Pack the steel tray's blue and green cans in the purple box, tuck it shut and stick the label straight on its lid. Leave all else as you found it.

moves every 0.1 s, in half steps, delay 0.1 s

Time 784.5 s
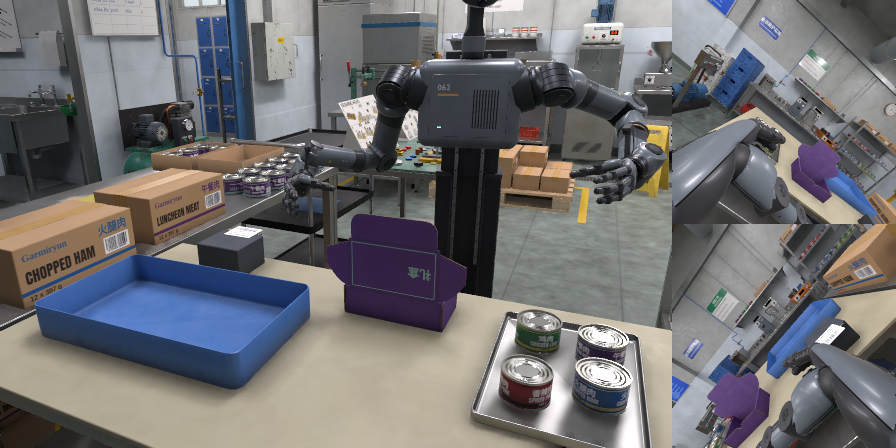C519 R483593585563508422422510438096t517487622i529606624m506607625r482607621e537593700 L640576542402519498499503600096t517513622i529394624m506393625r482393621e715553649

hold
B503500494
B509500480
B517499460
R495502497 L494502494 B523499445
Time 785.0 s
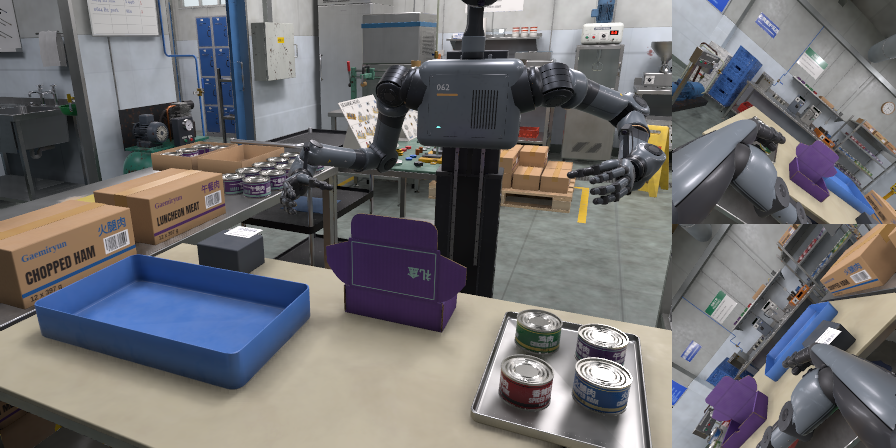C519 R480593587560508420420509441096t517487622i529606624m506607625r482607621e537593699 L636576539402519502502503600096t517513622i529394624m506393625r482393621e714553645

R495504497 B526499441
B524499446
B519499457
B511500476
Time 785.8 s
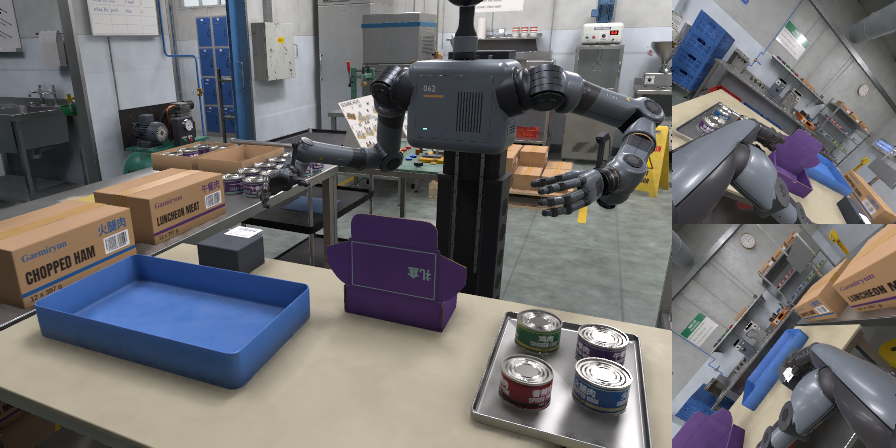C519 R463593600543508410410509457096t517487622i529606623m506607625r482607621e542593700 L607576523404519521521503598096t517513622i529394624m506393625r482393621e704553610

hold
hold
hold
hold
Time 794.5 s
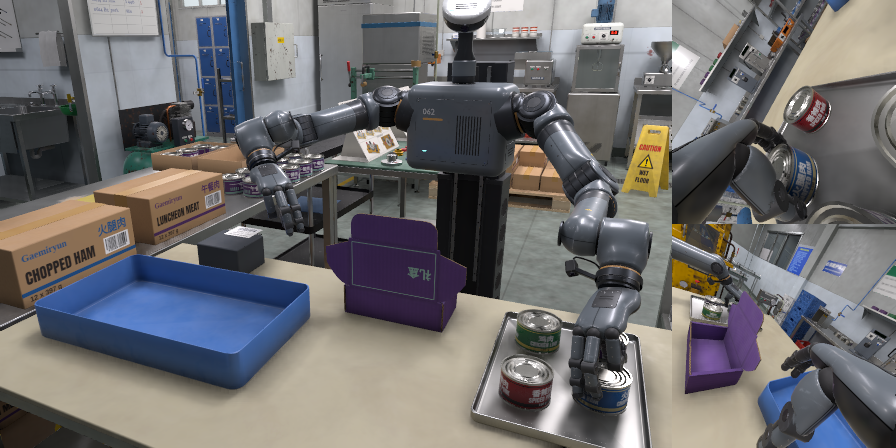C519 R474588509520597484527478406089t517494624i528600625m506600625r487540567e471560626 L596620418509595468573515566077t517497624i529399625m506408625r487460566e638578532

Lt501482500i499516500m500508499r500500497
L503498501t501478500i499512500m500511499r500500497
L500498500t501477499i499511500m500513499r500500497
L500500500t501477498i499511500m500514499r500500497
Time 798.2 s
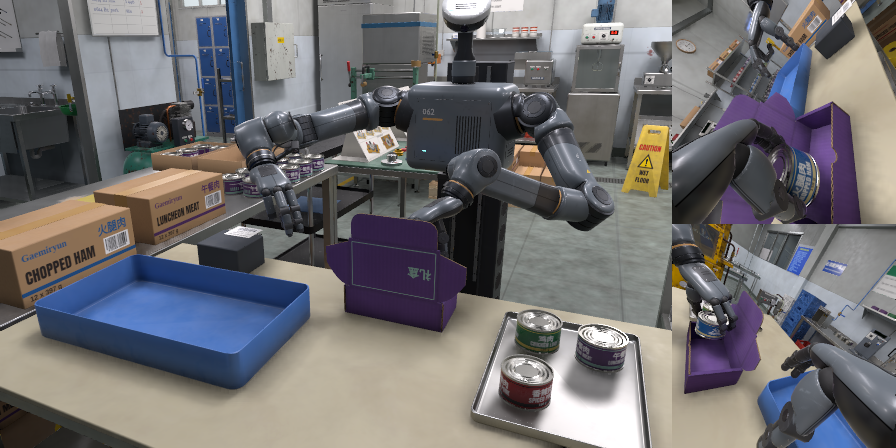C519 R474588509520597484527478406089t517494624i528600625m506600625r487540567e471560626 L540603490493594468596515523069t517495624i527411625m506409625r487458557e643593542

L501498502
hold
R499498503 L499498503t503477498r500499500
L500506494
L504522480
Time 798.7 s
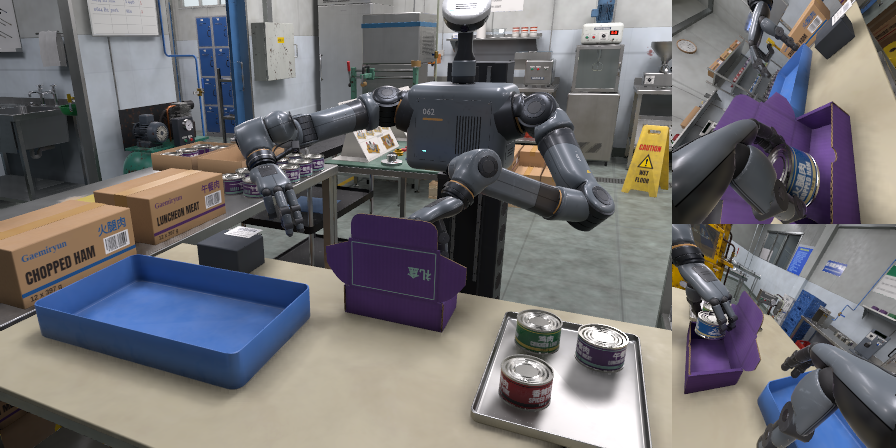C519 R474588509520597484527478406089t517494624i528600625m506600625r487540567e471560626 L539603491492594468596515523069t517495624i527411625m506409625r486457557e643593542

L506538479
L503550489
L501552497t500476499
L501550502
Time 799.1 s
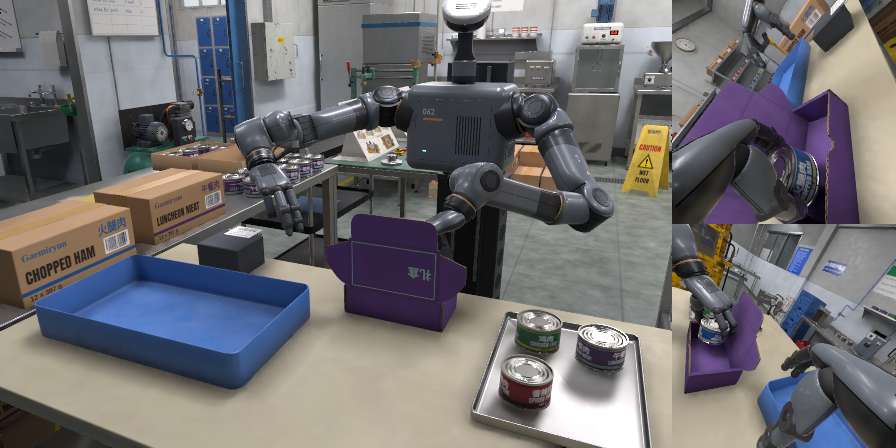C519 R474588509520597484527478406089t517494624i528600625m506600625r487540567e471560626 L540611487492594468596515523069t518495624i527411625m506410625r486457557e644595543

L501540502
L501530502
L500516500
L500506500
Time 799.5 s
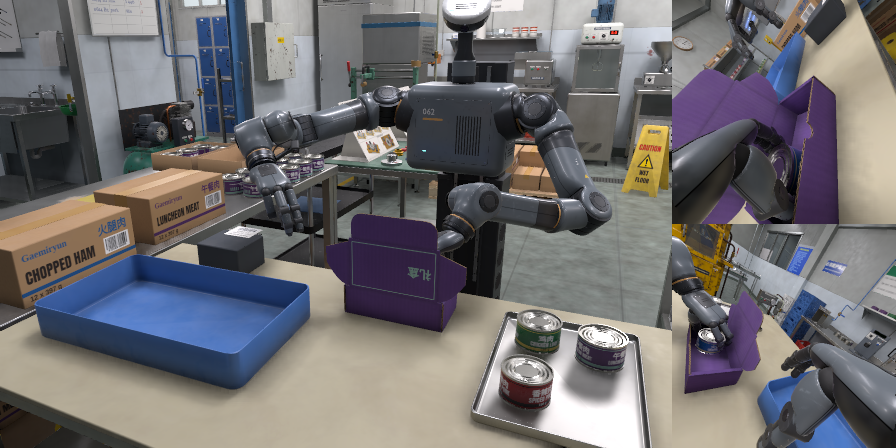C519 R474588509520597484527478406089t517494624i528600625m506600625r487540567e471560626 L540620487492594468596515523069t517495624i527411625m506410625r486457557e644598546

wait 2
Lt501488500i500505500m500506499
Lt501500500i500501500m500501500
L500498500t500501500i500499500m500499500
L500496500t500501500i500498500m500499500
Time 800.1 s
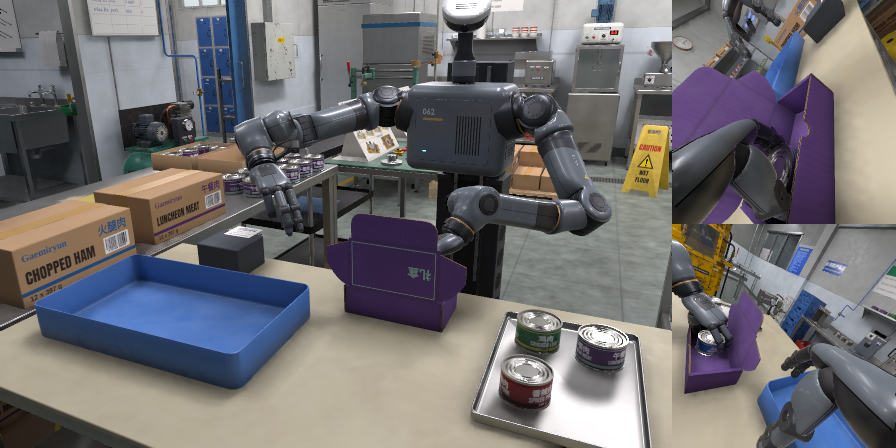C519 R474588509520597484527478406089t517494624i528600625m506600625r487540567e471560626 L540621487492594468596515523072t517498624i527410625m506409625r486457557e644598546

R502500499 L503496501t500501500i500498500m500498500
L503492501t500502500i500497500m500497500
L502472499m500497500
L500448500
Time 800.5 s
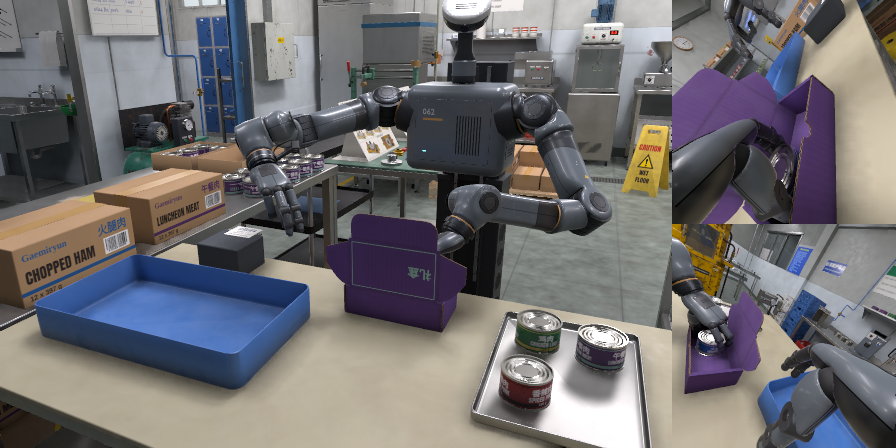C519 R474588509520597484527478406089t517494624i528600625m506600625r487540567e471560626 L540620487492594468596515523076t517499624i528407625m506406625r486457557e644598546

L503434509t500501500i500499500r500501503
L508438516r500502504
L506456513t500501500i500499500r500502506
L503478508r500501505
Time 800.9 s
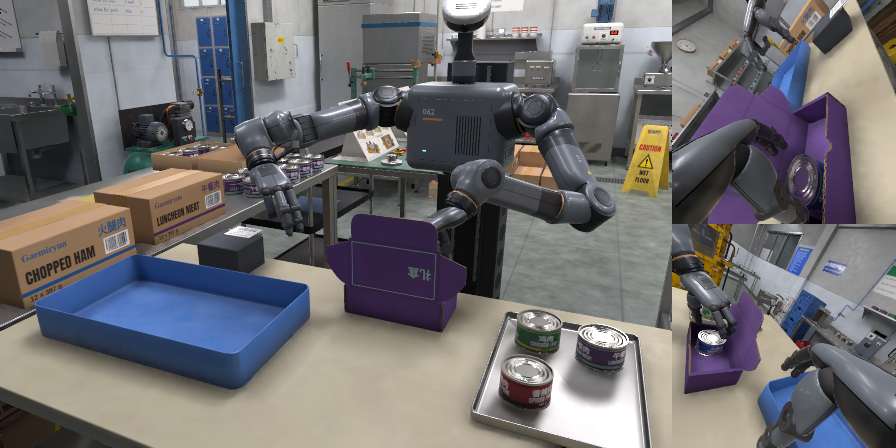C519 R474588509520596484527478406089t517494624i528600625m506600625r487540567e471560626 L541606489492594468596516523079t517501624i528406625m506405625r487459561e645594543

Lr500501505
L500498500
Lr500500502
Lr500500501
Lr500500501
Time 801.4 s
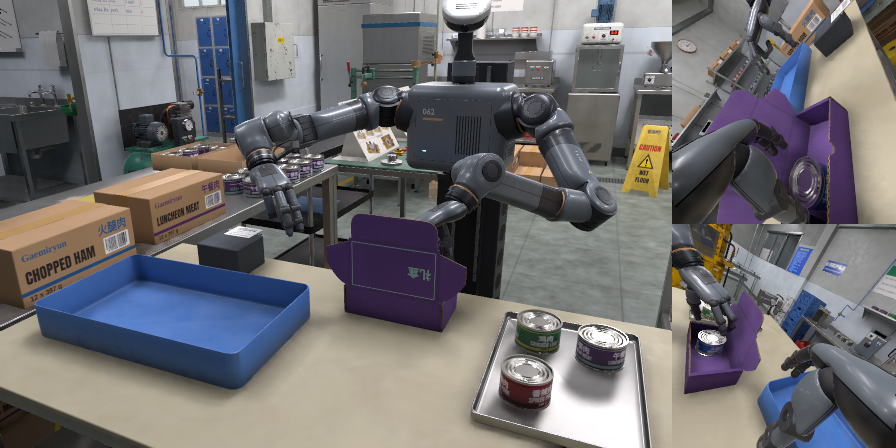C519 R474588509520597484527478406089t517494624i528600625m506600625r487540567e471560626 L541605490492594468596515523080t517501624i528406625m506405625r487460566e645594543

hold
L520496491t500506500i501494500m500494500
L556490473t500509499i501491499m500491500
R501498502 L585486459m500493500
R504498501 L597484455
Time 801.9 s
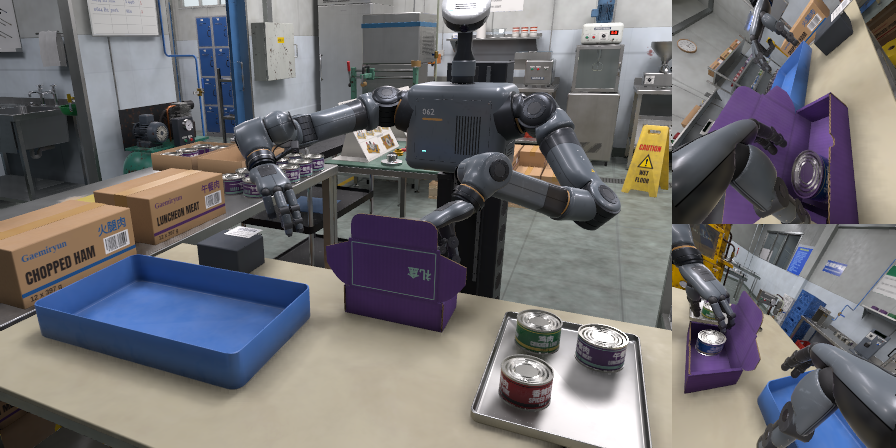C519 R474588509521596484527478406089t517494624i528600625m506600625r487540567e471560626 L549604486492594468596515523093t517508623i529398624m506398625r487460567e652592544

L595484456i500499500
L592486455
R496500501 L584490449502502499500
L580498442
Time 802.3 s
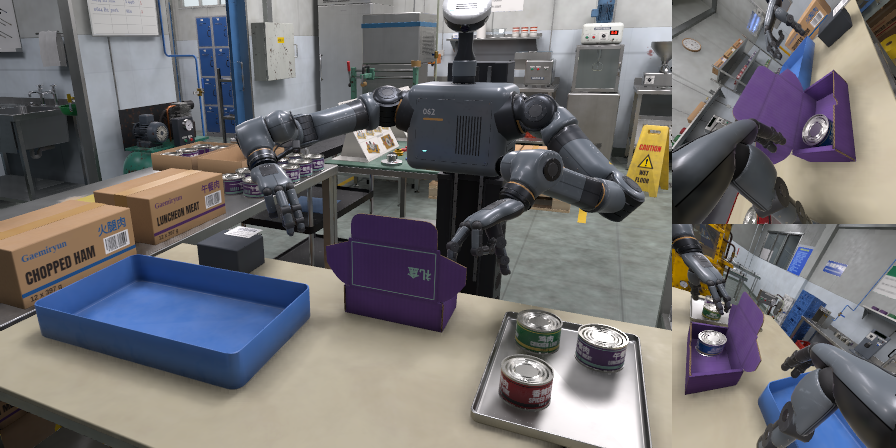C519 R474588509520597484527478406089t517494624i528600625m506600625r487540567e471560626 L569601476492594468596516522096t517510623i529396624m506396625r487460567e665587546

L573508436e515490501
L560516432e501494496
L540516442
L522508465
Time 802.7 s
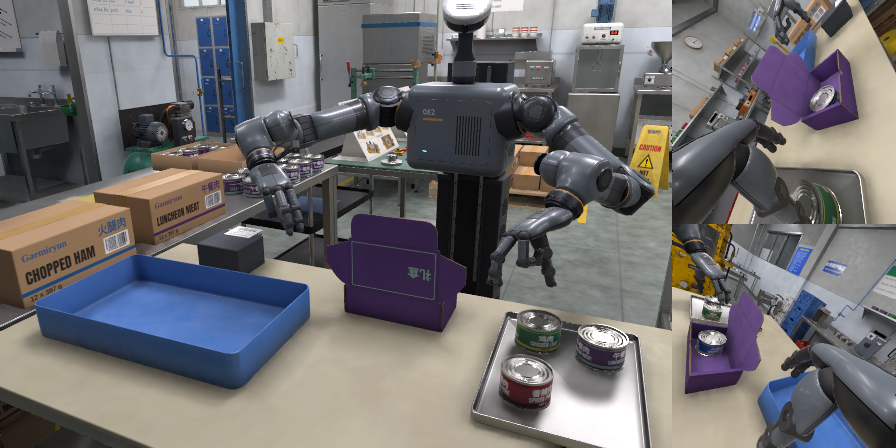C519 R474588509520597484527478406089t517494624i528600625m506600625r487540567e471560626 L583603462492595469596516522096t517510623i529397624m506396625r487460567e666585545

L508504487
hold
hold
hold
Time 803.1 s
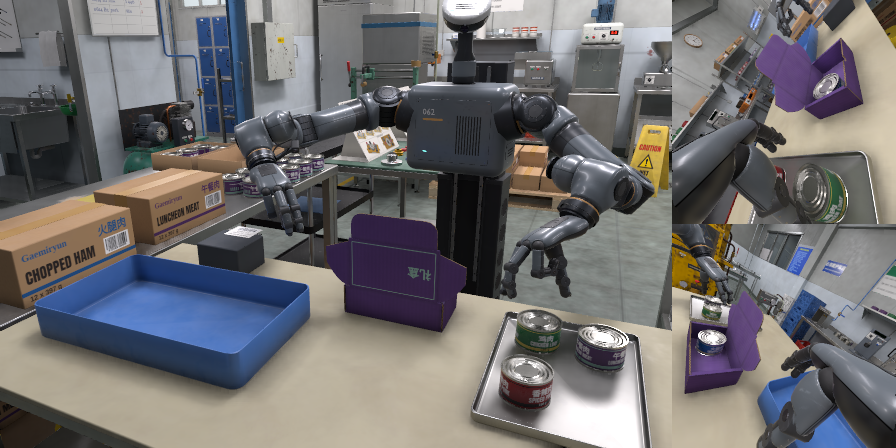C519 R474588509520597484527478406089t517494624i528600625m506600625r487540567e471560626 L585603459492595468596515522096t517510623i529397624m506396625r487460567e666584545

R501500497 L503500501
hold
hold
R501500502
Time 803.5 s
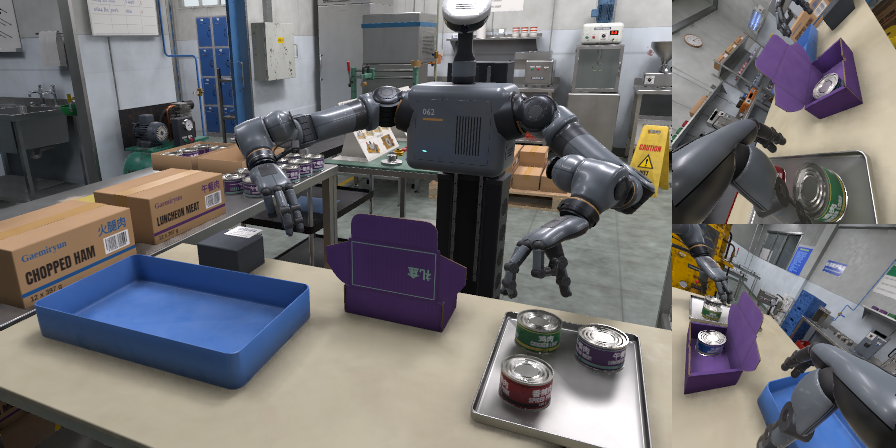C519 R474588509520597484527478406089t517494624i528600625m506600625r487540567e471560626 L585603459492595468596515522096t517510623i529397624m506396625r487460567e666584545

L502502499
L506520494
L511536490
L511544490
L508542493
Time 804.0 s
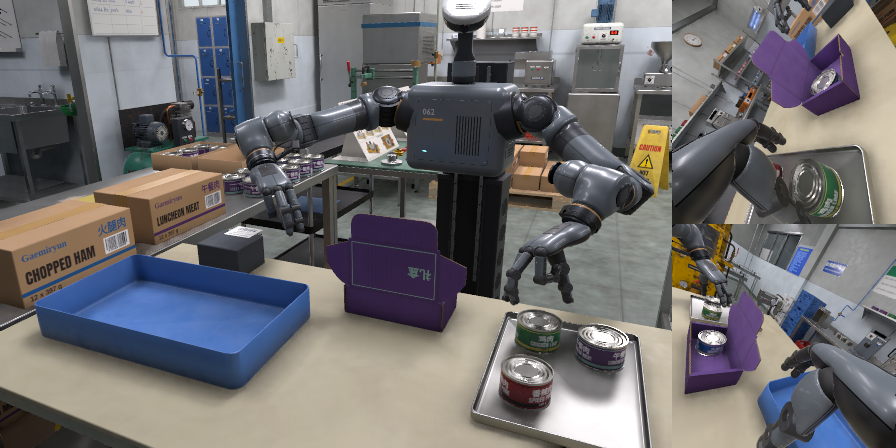C519 R474588509520597484527478406089t517494624i528600625m506600625r487540567e471560626 L587607458492595468596515522096t517510623i529397624m506396625r487460567e666585545

L504538499
L500536500
L498534501
L498532501
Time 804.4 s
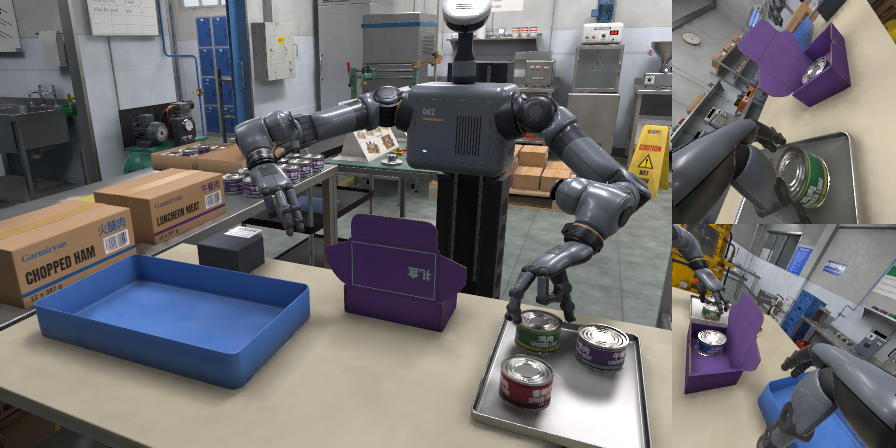C519 R474588509520597484527478406089t517494624i528600625m506600625r487540567e471560626 L588617457492595468596515522096t517510623i529397624m506396625r487460567e665588547

L501520502
L500508500
hold
hold
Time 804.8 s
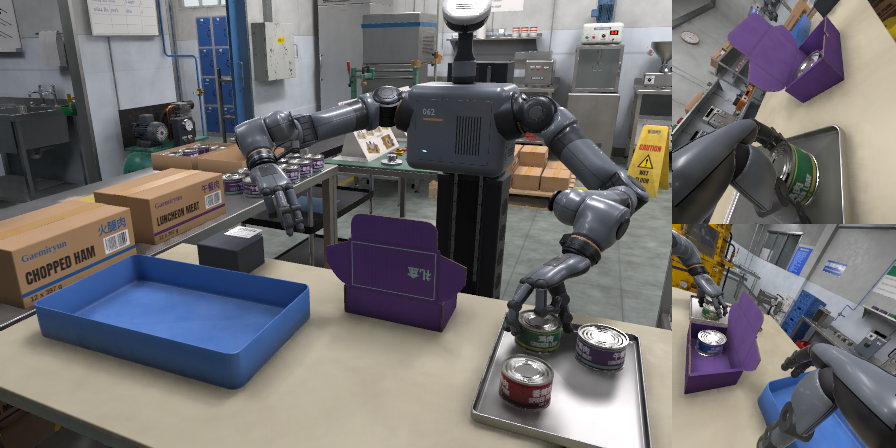C519 R474588509520597484527478406089t517494624i528600625m506600625r487540567e471560626 L588621457492595468596515522096t517510623i529397624m506396625r487460567e665589548

hold
hold
hold
L503498501
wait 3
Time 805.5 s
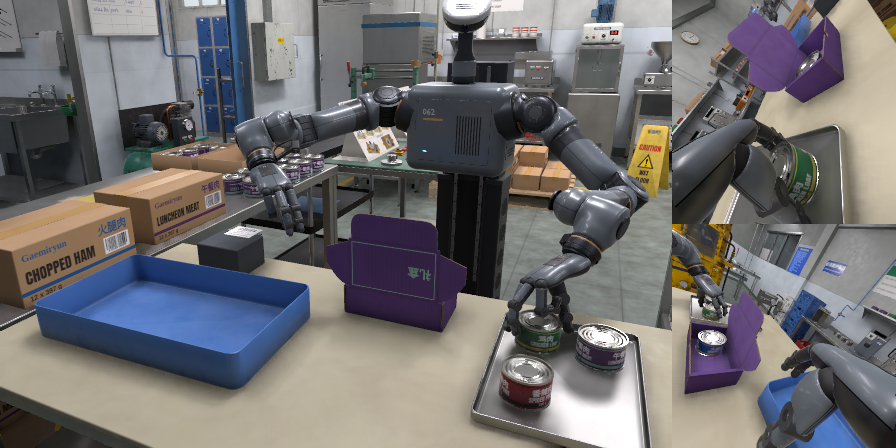C519 R474588509520597484527478406089t517494624i528600625m506600625r487540567e471560626 L588620457492595468596515522096t517510623i529397624m506396625r487460567e665589548

Lt500491501i499507501m500505500
Lt500486501i499513501m500511500
L500500500t500486500i499512500m500511500
Lt500490500i500496500m500512500
L502500499t500501500i500497500m500499500
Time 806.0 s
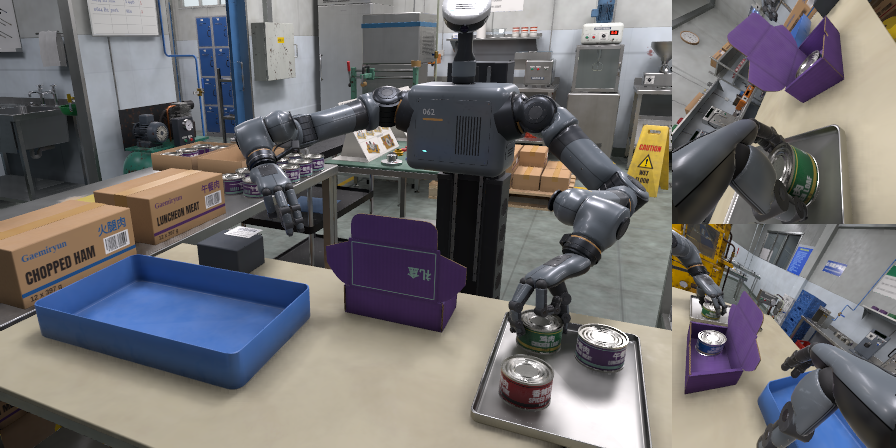C519 R474588509520597484527478406089t517494624i528600625m506600625r487540567e471560626 L588621457492595468596515522073t517497624i528408625m506407625r487460567e665589548

Lt500493501i500503500m500501500r500500498
Lt501483501i499512501m500506500r500500497
Lt501479500i499511501m500510500
Lt501478499i499511500m500512499r500500497
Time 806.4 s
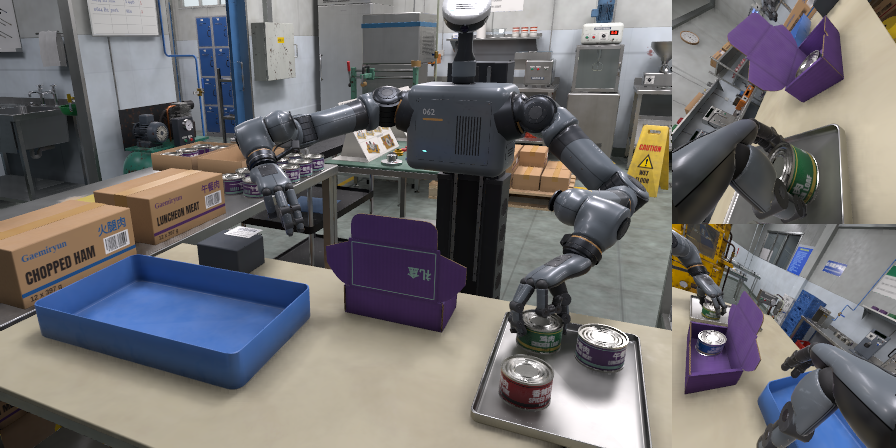C519 R474588509520597484527478406089t517494624i528600625m506600625r487540567e471560626 L588620457492595468596515522070t517494624i528407626m506408625r487460564e665589548

R498500501 L498500501t501478498i499511500r500500497
hold
Lr500500497
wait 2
L500468500r500499498
